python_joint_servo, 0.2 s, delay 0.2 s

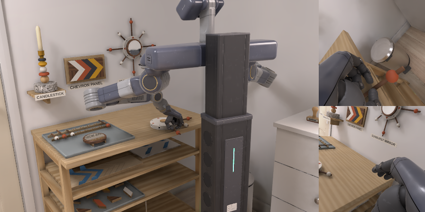R joints 58 77 -64 37 129 -96 -60, 545 -375 183, -7 59 -80, 64 64 42, 96, tips 15 -12 123, 21 106 124, 4 106 125, -13 107 122, -28 104 102. L joints 47 70 -111 120 60 -45 -8, 328 19 10, 13 1 -99, -8 100 0, 2, tips 18 -34 107, 19 -59 108, 7 -43 70, -10 -40 61, -22 -40 56. Torso joints 540. Base. Camera -1068 642 580, 90 -35 -27, -37 -93 -3
right.servo_j([1.014, 1.341, -1.113, 0.649, 2.245, -1.668, -1.052])
right.gripper.move(0.096)
right.move_thumb(0.015, -0.012, 0.123)
right.move_index(0.021, 0.106, 0.124)
right.move_middle(0.004, 0.106, 0.125)
right.move_ring(-0.013, 0.107, 0.122)
right.move_little(-0.028, 0.104, 0.102)
left.servo_j([0.812, 1.220, -1.931, 2.087, 1.043, -0.792, -0.141])
left.gripper.move(0.002)
left.move_thumb(0.018, -0.034, 0.107)
left.move_index(0.019, -0.059, 0.108)
left.move_middle(0.007, -0.043, 0.070)
left.move_ring(-0.010, -0.040, 0.061)
left.move_little(-0.022, -0.040, 0.056)
torso.move(0.540)
base.move(0.000, 0.000, 0.000)

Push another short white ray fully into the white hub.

right.servo_j([1.016, 1.341, -1.113, 0.653, 2.245, -1.667, -1.050])
left.servo_j([0.893, 1.339, -1.761, 2.216, 1.136, -0.910, 0.023])
left.move_thumb(0.018, -0.034, 0.106)
left.move_middle(0.007, -0.044, 0.074)
left.move_ring(-0.010, -0.041, 0.065)
left.move_little(-0.021, -0.039, 0.060)
